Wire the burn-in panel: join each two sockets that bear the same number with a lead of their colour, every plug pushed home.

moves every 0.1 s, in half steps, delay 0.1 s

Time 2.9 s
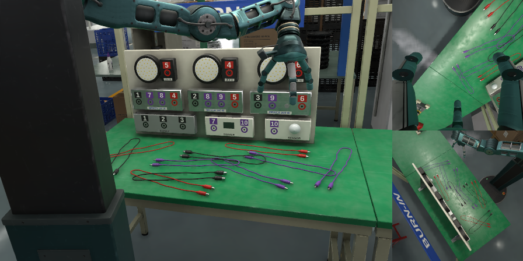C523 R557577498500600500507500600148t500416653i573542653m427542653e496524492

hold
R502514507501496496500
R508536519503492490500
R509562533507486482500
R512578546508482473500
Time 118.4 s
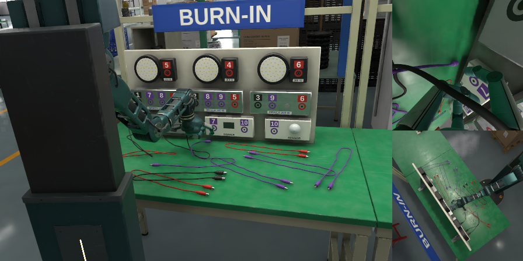C523 R494657609546571554546429553037t500530606i522513652m478513652e445612530

R502524510500486500500
R503534512500482500500
R501536511500484500500
R501534508500490500500
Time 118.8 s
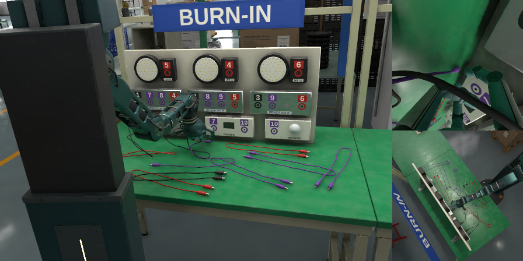C523 R494662612541571558541429558037t500530606i522513652m478513652e446611530

R500528503
R500518500
R500510500
R500504500
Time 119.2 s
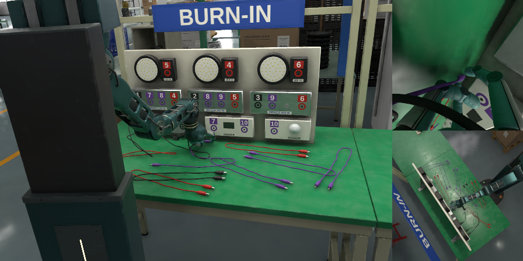C523 R494667612539571559539429559037t500530606i522513652m478513652e447610531

hold
hold
hold
Ri490494500m509495500
Ri480489491m520488491
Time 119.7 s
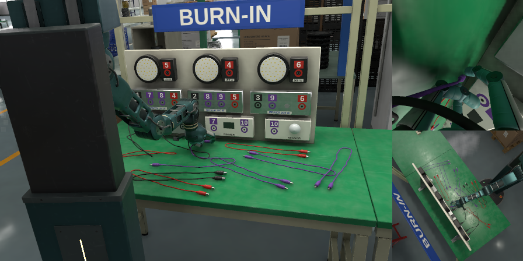C523 R494667612539571559539429559035t500530606i520512653m480512653e447610531

Ri478487487m522487487
Ri479488485m521488485
Ri479488485m521488485
Ri480488484
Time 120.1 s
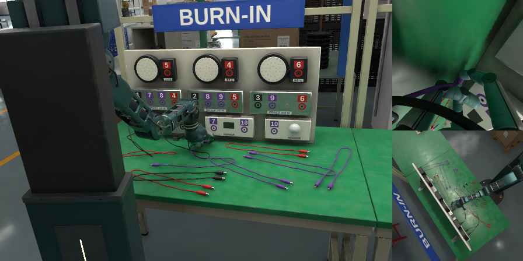C523 R494667612539571559539429559021t500530606i511506648m488507649e447611531

Rm521488485
hold
hold
R500488500m521488484
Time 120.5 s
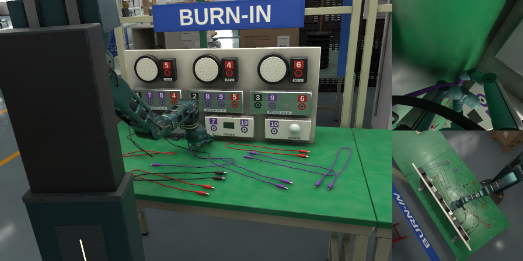C523 R494667612539571559539429559021t500530606i510506648m488507649e447611531

R500472500
R500450500
R500440500
R500456500
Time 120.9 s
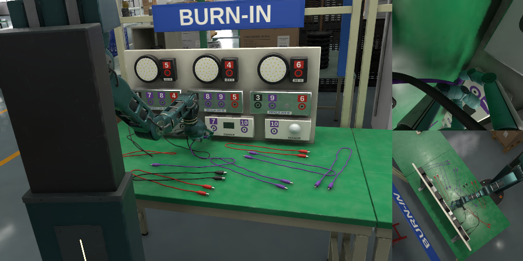C523 R494658612539571559539429559021t500530606i510506648m488507649e447610531

hold
hold
hold
hold
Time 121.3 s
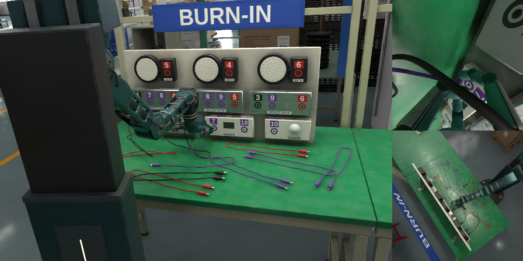C523 R494656612539571559539429559021t500530606i510506648m488507649e447610531

hold
hold
hold
hold
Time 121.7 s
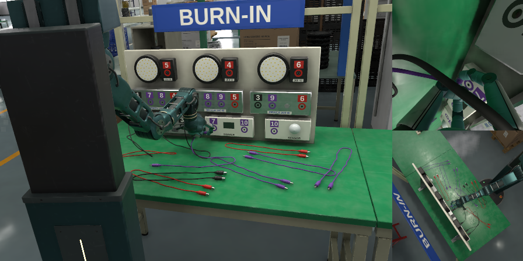C523 R494656612539571559539429559021t500530606i510506648m488507649e447610531

R506488477500488500500
R515476453500476500500
R523468439500466500500
R528464443500464500500
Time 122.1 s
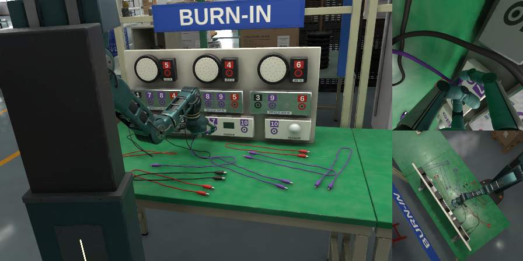C523 R497652604530571564530429564021t500530606i510506648m488507649e449614525

R529472477500472500500
R524484514500484500500
R516494528
R508500522498498499500
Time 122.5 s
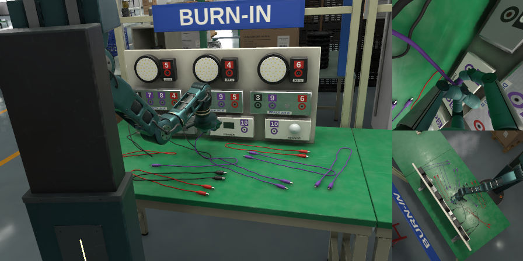C523 R502648604520571568520429567021t500530606i510506648m488507649e454611526

R502500510
hold
hold
hold
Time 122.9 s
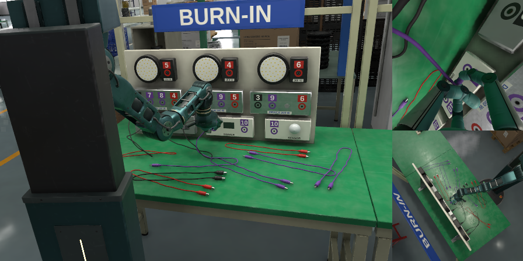C523 R502648605520571568520429568021t500530606i510506648m488507649e455610527

hold
hold
R499502502510500498500
R499506502517500495500
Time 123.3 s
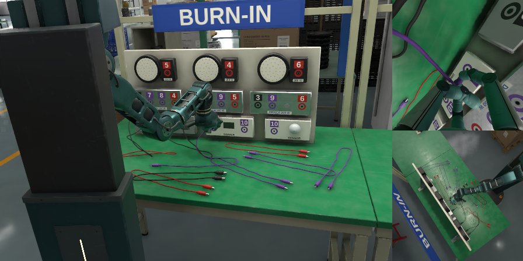C523 R502648606521569569519427566021t500530606i510506648m488507649e454611526

R498510499521500493500
R499510502522500492500
R499510502522500495500
R499510502522500495500
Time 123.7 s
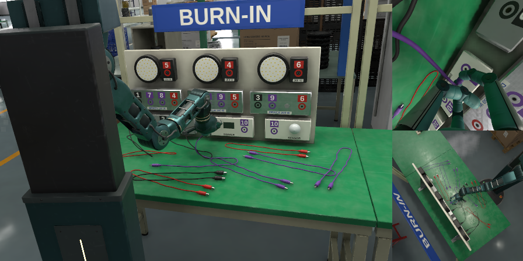C523 R502650606524557579516418554021t500530606i510506648m488507649e451616519

R499510502522500492500
R497510500519500492500
R497504500512500497500
R500500500506500499500
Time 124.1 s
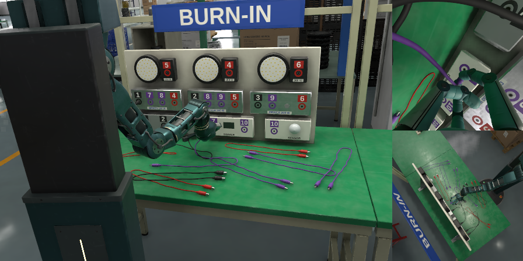C523 R501651606526545586512411543021t500530606i510506648m488507649e447620514

hold
hold
hold
R499506504
R497510507
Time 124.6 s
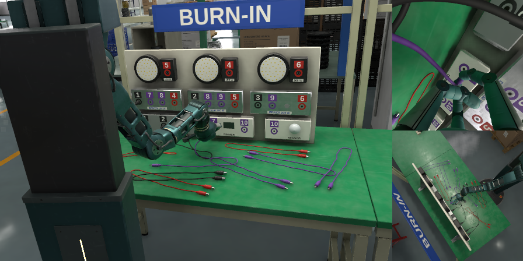C523 R502651606526544586512410542021t500530606i510506648m488507649e447620514

R497512510
R498512509
R498508506
R499504504
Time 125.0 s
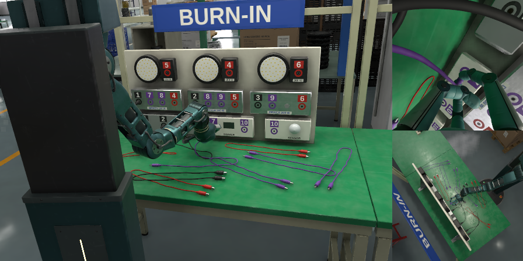C523 R501654608526544586512410542021t500530606i510506648m488507649e447620515

hold
R502500504
R502500507
R501500508
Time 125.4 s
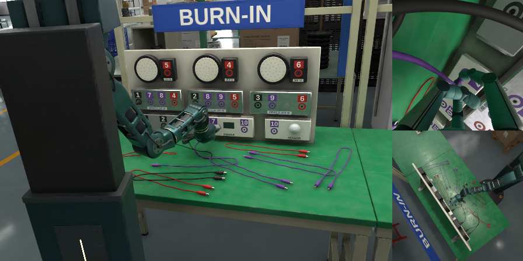C523 R501654609526544586512410542021t500530606i510506648m488507649e448619516

R501500508
R502500507
R504500508
R502500507
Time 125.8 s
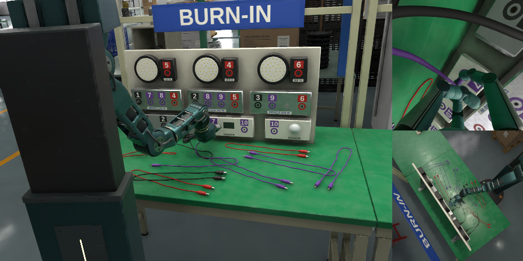C523 R502654611526544586512410542021t500530606i510506648m488507649e448618517

R501500506
R502500507
hold
hold
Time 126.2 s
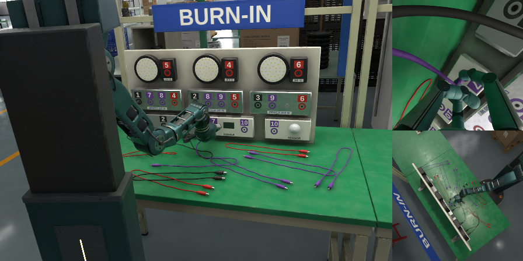C523 R502654612526544586512410542021t500530606i510506647m488507649e449618518

R502500504501500498500
hold
hold
hold
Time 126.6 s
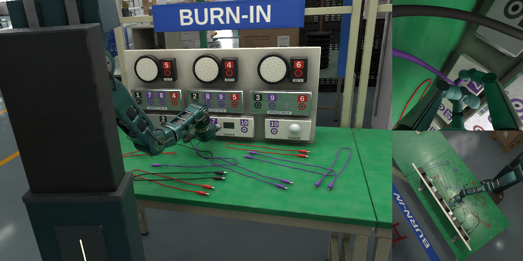C523 R502654612526544586512410542021t500530606i510506647m488507649e448618518

hold
R502500507
R504500508
R502498510
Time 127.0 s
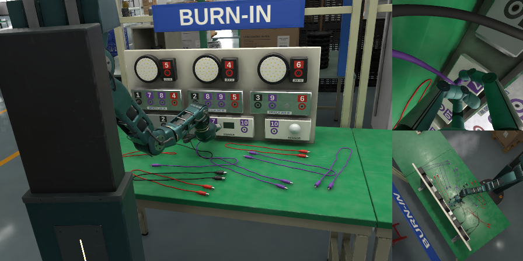C523 R502654612526544586512410542021t500530606i510506647m488507649e449618518

hold
hold
hold
R504500508503498500500
R504502508506496499500
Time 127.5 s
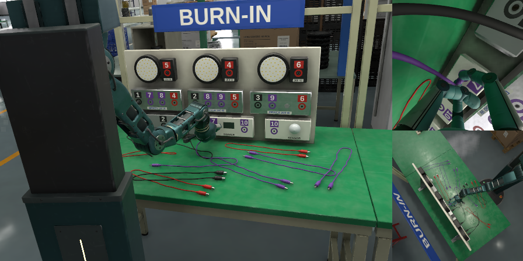C523 R502654612526543586512410542021t500530606i510506647m488507649e449618518

R504502511
R505502517
R505500517
R503498515
